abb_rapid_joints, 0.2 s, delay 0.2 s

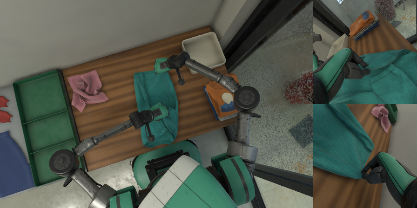R joints 103 35 -111 73 114 -45 -59, 631 -132 43, 22 -18 -96, 15 98 -15, 0, tips 9 41 124, 17 51 125, 6 45 63, -10 43 56, -22 42 51. L joints 99 39 -106 118 84 -32 -4, 388 -50 58, 1 -11 -99, -14 98 -11, 0, tips 16 -39 126, 18 -53 126, 6 -45 63, -10 -43 56, -22 -42 51. Torso joints 203. Base. Camera 282 23 1164, 16 -5 -99, -31 -95 0
T_ROB_R: MoveAbsJ [103.4,34.6,-110.9,73.2,114.4,-44.5,-58.9], vmax, fine, tool0;
T_ROB_R: g_MoveTo 0.0;
T_ROB_R: Set_thumb [8.7,41.0,124.2];
T_ROB_R: Set_index [16.8,50.6,125.4];
T_ROB_R: Set_middle [6.3,44.8,63.1];
T_ROB_R: Set_ring [-9.9,43.1,56.1];
T_ROB_R: Set_little [-21.9,41.9,51.1];
T_ROB_L: MoveAbsJ [98.9,39.3,-106.0,118.2,84.2,-32.3,-3.5], vmax, fine, tool0;
T_ROB_L: g_MoveTo 0.0;
T_ROB_L: Set_thumb [16.0,-39.4,125.6];
T_ROB_L: Set_index [18.2,-53.2,126.3];
T_ROB_L: Set_middle [6.5,-45.0,62.8];
T_ROB_L: Set_ring [-10.5,-43.0,55.7];
T_ROB_L: Set_little [-22.0,-41.6,51.0];
Set_torso [203.5];
Set_base [0.0,0.0,0.0];

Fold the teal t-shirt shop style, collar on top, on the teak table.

T_ROB_R: MoveAbsJ [107.9,28.0,-116.8,71.6,110.8,-45.9,-49.1], vmax, fine, tool0;
T_ROB_R: Set_thumb [16.1,57.6,118.8];
T_ROB_R: Set_index [19.2,34.7,118.7];
T_ROB_R: Set_middle [6.3,44.5,63.1];
T_ROB_R: Set_ring [-10.0,43.4,56.0];
T_ROB_R: Set_little [-21.6,41.9,51.0];
T_ROB_L: MoveAbsJ [95.1,49.9,-105.5,131.4,57.3,-32.8,24.8], vmax, fine, tool0;
T_ROB_L: g_MoveTo 0.5;
T_ROB_L: Set_thumb [17.2,-58.3,118.6];
T_ROB_L: Set_index [19.6,-35.6,119.4];
T_ROB_L: Set_middle [6.5,-45.0,62.7];
T_ROB_L: Set_ring [-10.7,-43.4,55.4];
T_ROB_L: Set_little [-21.5,-41.4,51.5];
Set_torso [202.4];
Set_base [0.0,-0.1,0.0];
